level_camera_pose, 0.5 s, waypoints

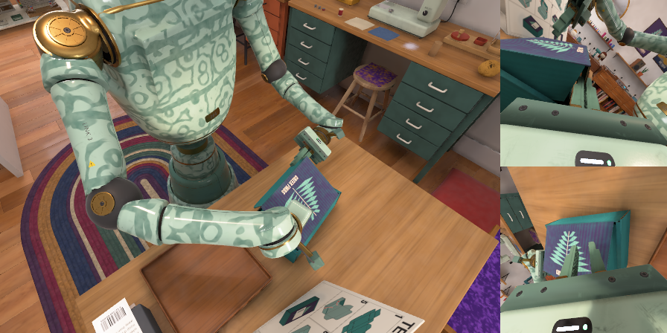R 120 614 293, 37 81 45, -51 58 -63, 20. L 134 626 492, -63 0 -78, -67 -50 54, 2. Base. Camera 746, 0 79 61, 100 0 0
R530654323537581545449558437020 L534656373437500422433450554002 B500500500

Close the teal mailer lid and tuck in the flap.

R530653323537581545449558437020 L533653374437500422446428543013
